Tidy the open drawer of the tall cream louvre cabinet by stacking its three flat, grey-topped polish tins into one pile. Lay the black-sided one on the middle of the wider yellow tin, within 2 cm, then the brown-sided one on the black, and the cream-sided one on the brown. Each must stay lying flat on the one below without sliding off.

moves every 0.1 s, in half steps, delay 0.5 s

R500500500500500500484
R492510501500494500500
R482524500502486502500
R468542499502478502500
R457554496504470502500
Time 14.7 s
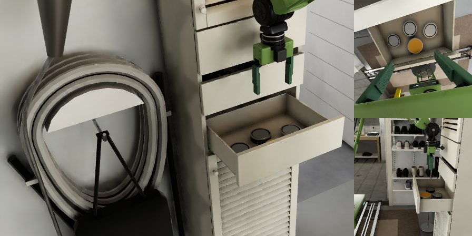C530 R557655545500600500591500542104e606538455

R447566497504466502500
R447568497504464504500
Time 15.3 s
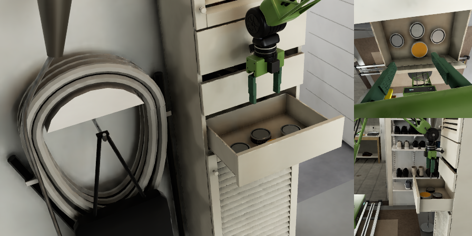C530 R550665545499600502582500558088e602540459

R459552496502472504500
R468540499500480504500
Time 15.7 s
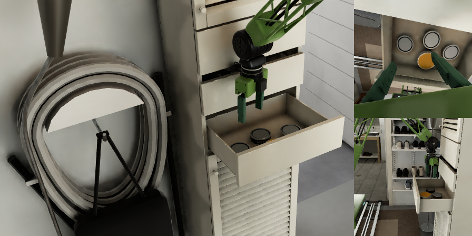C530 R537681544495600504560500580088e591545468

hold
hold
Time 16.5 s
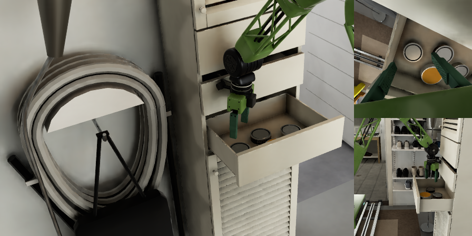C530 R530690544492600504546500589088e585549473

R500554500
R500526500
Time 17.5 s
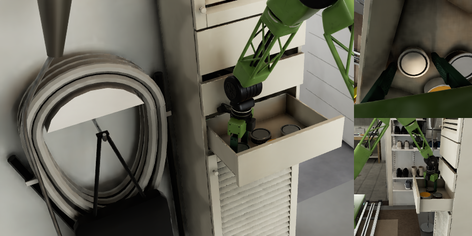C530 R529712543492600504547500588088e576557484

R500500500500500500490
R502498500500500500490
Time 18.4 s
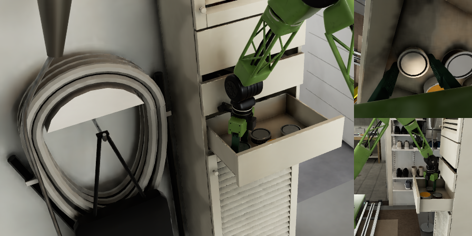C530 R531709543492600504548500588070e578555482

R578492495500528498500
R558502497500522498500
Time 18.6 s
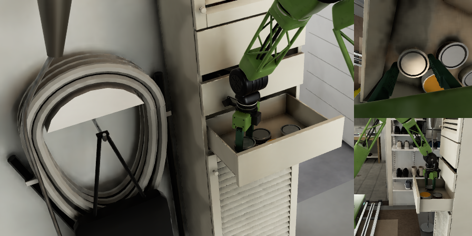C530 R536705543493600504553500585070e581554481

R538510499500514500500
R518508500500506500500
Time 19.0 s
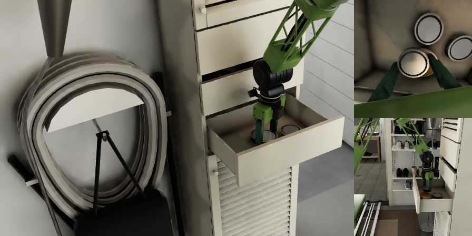C530 R553700542493600506571500571070e592548476

R500508500
R500514500
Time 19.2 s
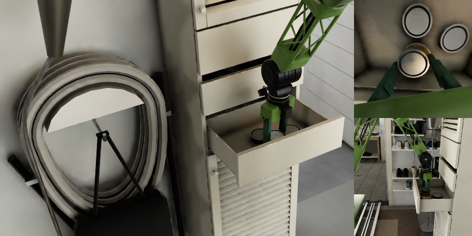C530 R560701542494600507576500565070e596547475

R498518502
R498516500
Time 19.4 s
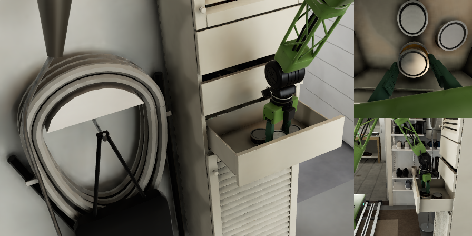C530 R560702542494600507577500564070e597547475

hold
R500502500
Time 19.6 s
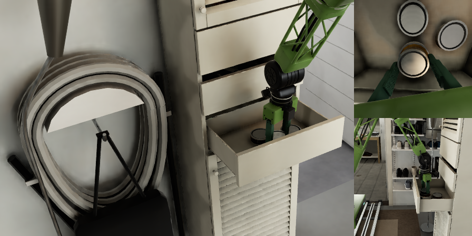C530 R560702542494600507577500564070e597547475

hold
hold
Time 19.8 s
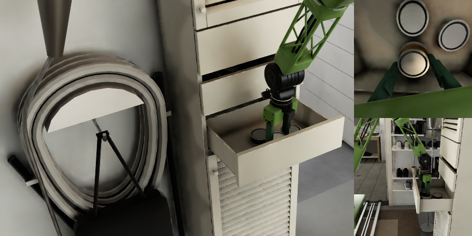C530 R560704542494600507577500564070e596548477

R500500500500500500517
hold
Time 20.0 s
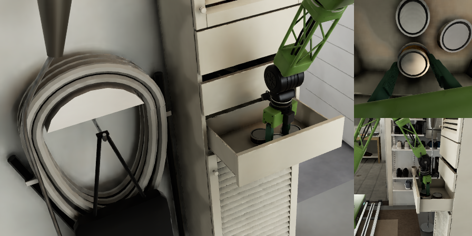C530 R560705542494600507577500564071e595548478

hold
hold
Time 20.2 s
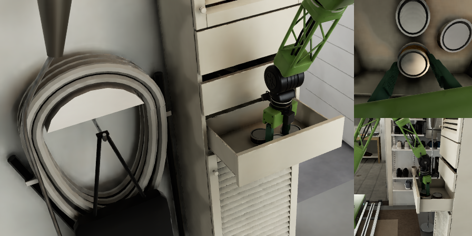C530 R560705542494600507577500564070e595548478

R500498502
R497478506502502502500
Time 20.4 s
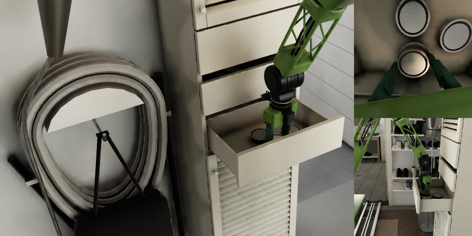C530 R560705542494600507577500564071e595548478

R489462517504506504500
R477472540511516507500
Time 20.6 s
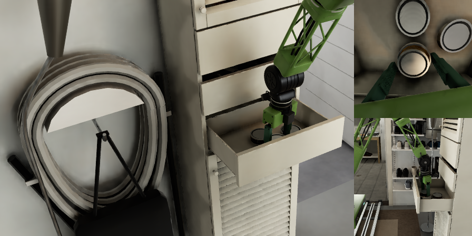C530 R560705542494600507577500564087e595548478

R465498563515524511500
R462514572517526513500
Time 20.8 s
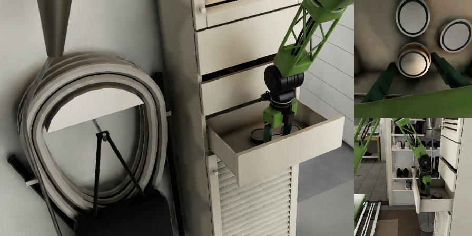C530 R560705542494600507577500564088e595548478

R466518567517524511500
R471518557515520509500
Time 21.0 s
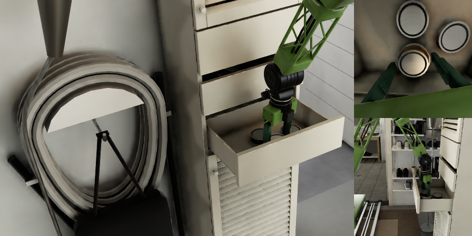C530 R560702543493599508577500563088e596548477

R479512540513514507500
R490504519
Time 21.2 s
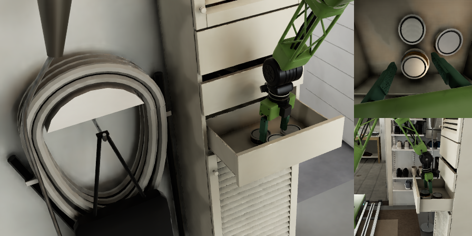C530 R556700550491599514583500556088e595548477

R497502506
hold
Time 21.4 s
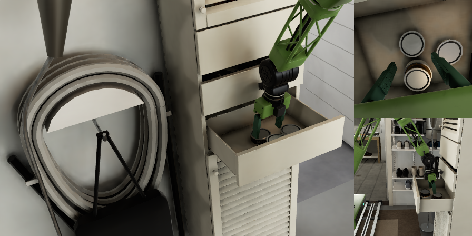C530 R553702555489597519587500550088e594549479

hold
R500518502
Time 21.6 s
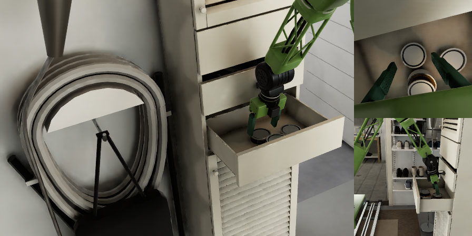C530 R550704561488596525590500544088e592551482

R502534504
R502540504
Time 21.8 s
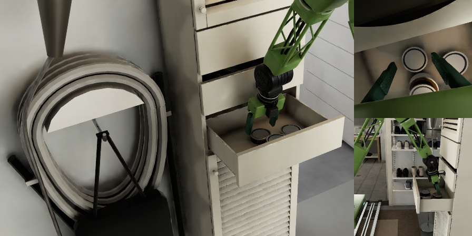C530 R550704563487595527591500542088e591552483

R500532500
R500518500
R500508500
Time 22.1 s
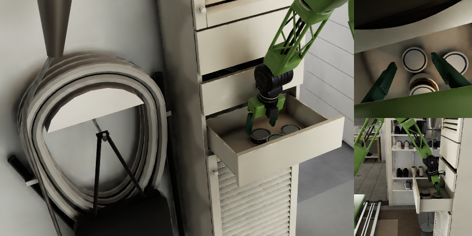C530 R550704563487595527591500542088e591552484

hold
hold
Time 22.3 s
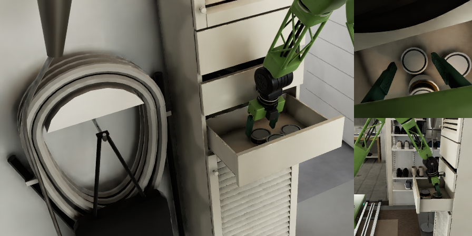C530 R550708563487595527591500543088e590554486

R500500500500500500460
R500500500500500500460
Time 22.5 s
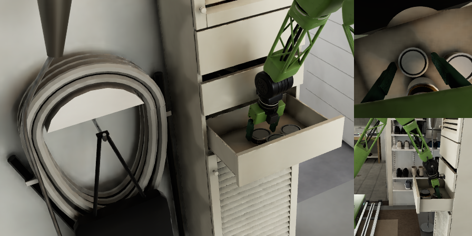C530 R550712563487595527590500543088e588556489

R500500500500500500460
R500500500500500500460
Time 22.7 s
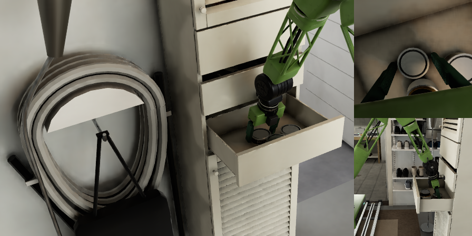C530 R550712563487595527591500543088e588556489

R500500500500500500490
R500500500500500500490
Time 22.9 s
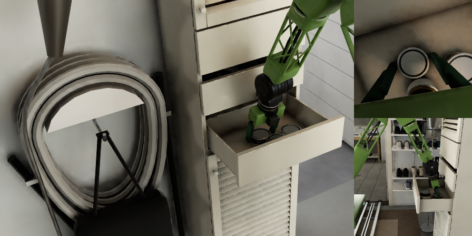C530 R550712563487595527591500543088e588556489

R500496500500500500490
R500478500
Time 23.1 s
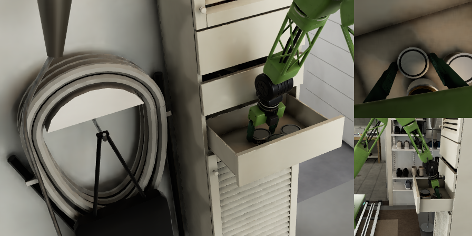C530 R550712563487595527591500543076e588556489

R500458498500502500500
R505436490500504500500
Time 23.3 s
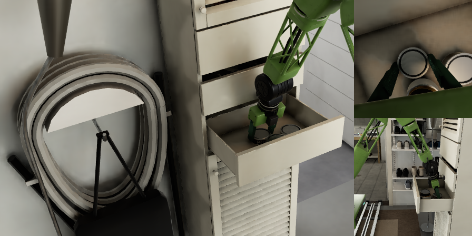C530 R550712563487595527591500543071e588556489

R510424479500508500500
R524432456500516500500
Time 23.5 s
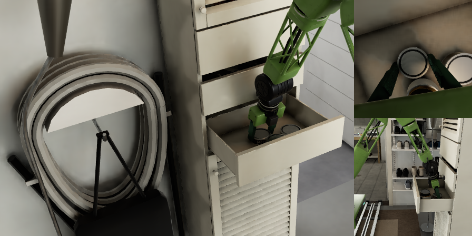C530 R550712563487595527591500543071e588556489

R533452437500522500500
R538474428500526500500
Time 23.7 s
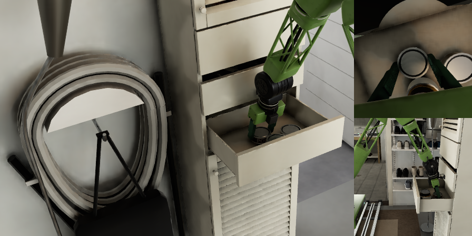C530 R550709563487595527591500542071e589555488

R536492431500526498500
R527510447500520498500
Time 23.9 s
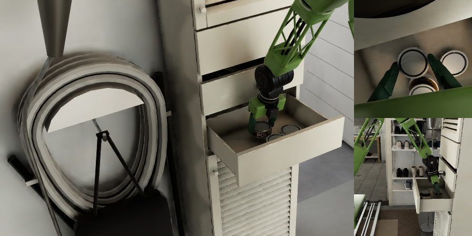C530 R551702562488595527591500541071e591552483

R517516466498512500500
R509512485
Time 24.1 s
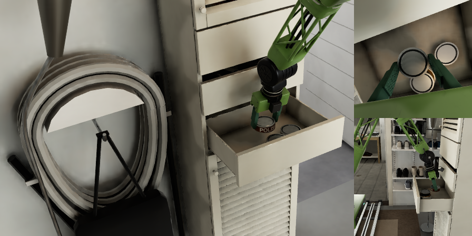C530 R553695556489595528594500534071e595547476

hold
hold
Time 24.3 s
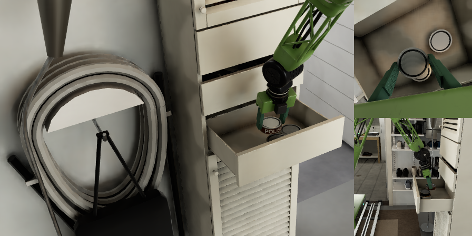C530 R558693547493595530597500523071e599542466

R500500500
hold
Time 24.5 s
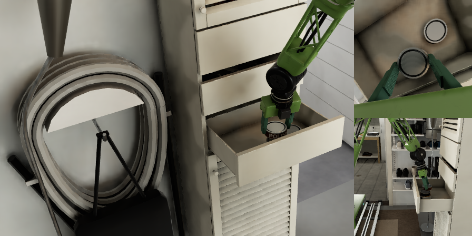C530 R560694544494595530598500519071e599542464

R500508500
R500514500
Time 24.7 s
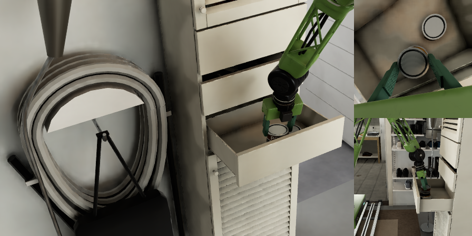C530 R560695542494595529598500518071e599542464

R500518500
R500516498
R500510498
hold
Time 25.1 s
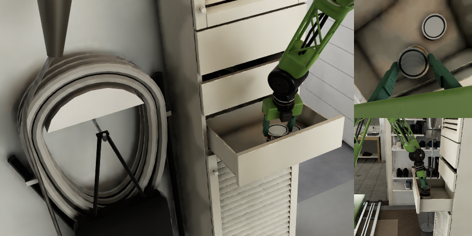C530 R560695542494595529598500518071e599542464

hold
hold
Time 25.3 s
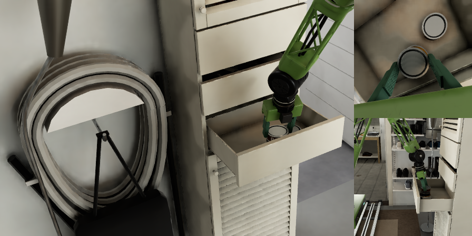C530 R560697542494595529598500518071e598543466

R500500500500500500517
hold
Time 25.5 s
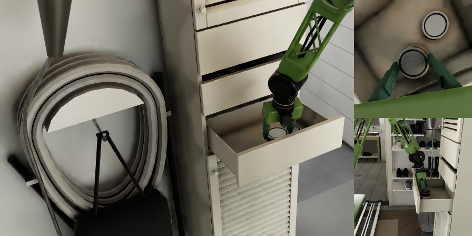C530 R560699542494595529598500517071e597543467

hold
hold
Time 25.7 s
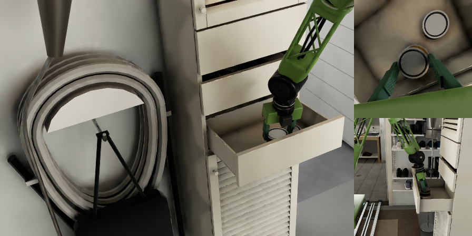C530 R560699542494595529598500518071e597543467

R502488502
R502466504
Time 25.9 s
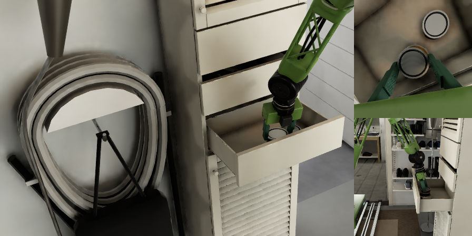C530 R560699542494595529598500518071e597543467

R514454519496500498500
R528458542490500497500
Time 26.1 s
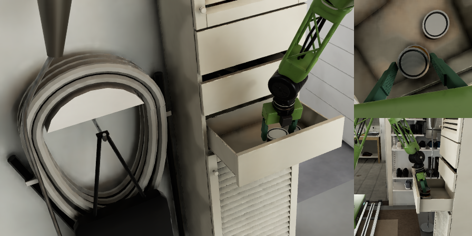C530 R560699542494595529598500518086e597543467

R542484563484500497500
R549514572480500496500
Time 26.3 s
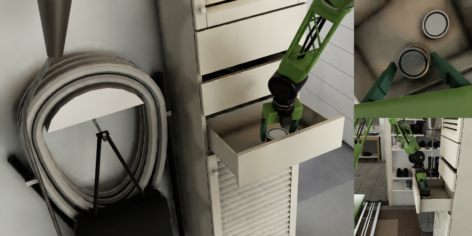C530 R560699542494595529598500518088e597543467

R547540572480500496500
R542554565484500495500
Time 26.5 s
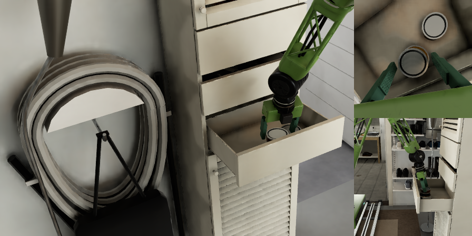C530 R561696542494595529598500518088e599542465

R534552547488500497500
R521548530
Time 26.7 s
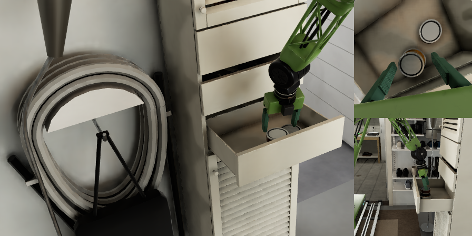C530 R563691547496596526598500518088e601542465

R509532513498502500500
hold
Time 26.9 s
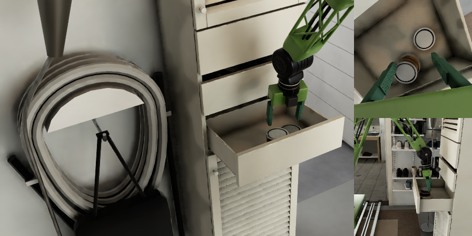C530 R570693556497599517598500518088e603546477

R500502500500500500500
hold
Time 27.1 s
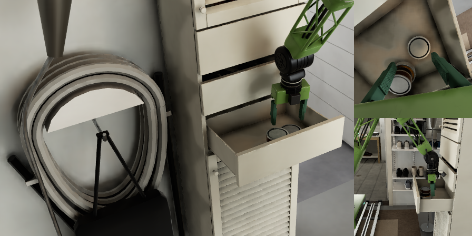C530 R573697561498599512598500518088e603548482

hold
R502518502
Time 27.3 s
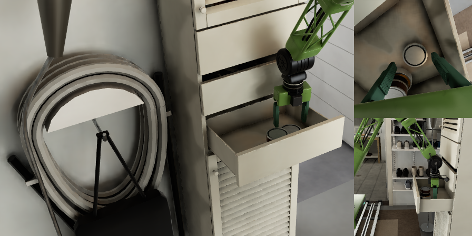C530 R576703564498600509598500518088e603552488

R504534502
R504540502
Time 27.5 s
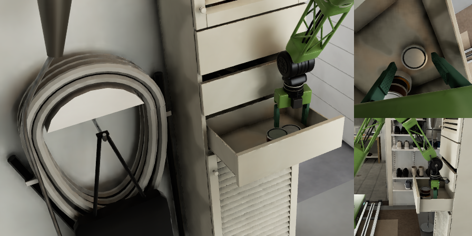C530 R576704565498600509599500517088e602552490

R502532500
R500520498
